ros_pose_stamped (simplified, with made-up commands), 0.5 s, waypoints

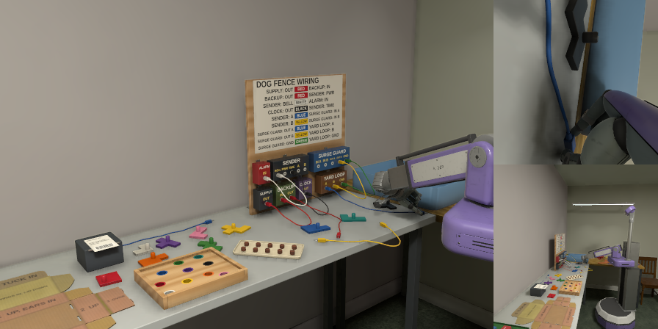R 410 -442 12, -71 -26 -65, 35 -94 -1, 6, tips 15 30 122, 15 66 123, 6 36 86, -8 31 78, -18 32 70. Base. Camera -171 1315 626, 63 -75 -22, -77 -64 -3
pose: {position: {x: 0.4098, y: -0.4420, z: 0.0123}, orientation: {x: 0.895, y: 0.164, z: -0.410, w: 0.070}}
gripper: {position: 0.0061}
thumb: {thumb_x: 0.0146, thumb_y: 0.0299, thumb_z: 0.1216}
index: {index_x: 0.0154, index_y: 0.0656, index_z: 0.1227}
middle: {middle_x: 0.0060, middle_y: 0.0363, middle_z: 0.0865}
ring: {ring_x: -0.0084, ring_y: 0.0313, ring_z: 0.0781}
little: {little_x: -0.0181, little_y: 0.0319, little_z: 0.0699}
base: {forward: 0.0000, left: 0.0000, turn_left: 0.000}

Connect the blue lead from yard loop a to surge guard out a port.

pose: {position: {x: 0.4098, y: -0.4419, z: 0.0124}, orientation: {x: 0.895, y: 0.164, z: -0.410, w: 0.070}}
gripper: {position: 0.0002}
thumb: {thumb_x: 0.0147, thumb_y: 0.0365, thumb_z: 0.1216}
index: {index_x: 0.0157, index_y: 0.0620, index_z: 0.1217}
middle: {middle_x: 0.0058, middle_y: 0.0358, middle_z: 0.0866}
ring: {ring_x: -0.0082, ring_y: 0.0311, ring_z: 0.0780}
little: {little_x: -0.0177, little_y: 0.0326, little_z: 0.0699}
base: {forward: 0.0001, left: 0.0001, turn_left: 0.000}
